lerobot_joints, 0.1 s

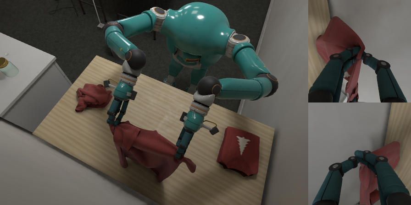R joints 134 50 -67 74 55 -76 -126, 763 -96 351, 86 0 -52, -52 -1 -86, 0, tips 0 -1 142, 12 -4 142, -12 8 147. L joints 133 59 -66 78 -121 73 50, 763 160 355, 86 -1 -52, 52 0 86, 0, tips 0 6 146, 12 -6 147, -12 -6 148. Torso joints 328. Base. Camera 900 129 950, -40 -18 -90, -43 90 1
{"right_j1.pos": 134.4, "right_j2.pos": 49.9, "right_j3.pos": -67.1, "right_j4.pos": 73.9, "right_j5.pos": 55.4, "right_j6.pos": -75.7, "right_j7.pos": -125.5, "right_grip.pos": 0, "right_thumb_x.pos": 0.0, "right_thumb_y.pos": -0.9, "right_thumb_z.pos": 141.7, "right_index_x.pos": 11.5, "right_index_y.pos": -3.6, "right_index_z.pos": 141.7, "right_middle_x.pos": -11.5, "right_middle_y.pos": 7.9, "right_middle_z.pos": 146.6, "left_j1.pos": 132.6, "left_j2.pos": 58.9, "left_j3.pos": -66.4, "left_j4.pos": 77.9, "left_j5.pos": -121.0, "left_j6.pos": 72.7, "left_j7.pos": 50.4, "left_grip.pos": 0, "left_thumb_x.pos": 0.0, "left_thumb_y.pos": 6.1, "left_thumb_z.pos": 146.2, "left_index_x.pos": 11.5, "left_index_y.pos": -5.6, "left_index_z.pos": 147.3, "left_middle_x.pos": -11.5, "left_middle_y.pos": -5.6, "left_middle_z.pos": 147.5, "t1.pos": 328.4, "forward.pos": 0.0, "left.pos": 0.0, "turn_left.pos": 0.0}

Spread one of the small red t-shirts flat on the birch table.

{"right_j1.pos": 132.3, "right_j2.pos": 52.4, "right_j3.pos": -66.7, "right_j4.pos": 80.9, "right_j5.pos": 56.1, "right_j6.pos": -78.7, "right_j7.pos": -121.3, "right_grip.pos": 0, "right_thumb_x.pos": 0.0, "right_thumb_y.pos": 17.2, "right_thumb_z.pos": 130.0, "right_index_x.pos": 11.5, "right_index_y.pos": -12.9, "right_index_z.pos": 136.4, "right_middle_x.pos": -11.5, "right_middle_y.pos": -14.5, "right_middle_z.pos": 134.7, "left_j1.pos": 130.4, "left_j2.pos": 61.9, "left_j3.pos": -66.1, "left_j4.pos": 84.9, "left_j5.pos": -120.1, "left_j6.pos": 75.0, "left_j7.pos": 53.8, "left_grip.pos": 0, "left_thumb_x.pos": 0.0, "left_thumb_y.pos": -7.4, "left_thumb_z.pos": 139.7, "left_index_x.pos": 11.5, "left_index_y.pos": 5.4, "left_index_z.pos": 142.3, "left_middle_x.pos": -11.5, "left_middle_y.pos": 5.4, "left_middle_z.pos": 142.7, "t1.pos": 328.4, "forward.pos": 0.0, "left.pos": 0.1, "turn_left.pos": 0.0}
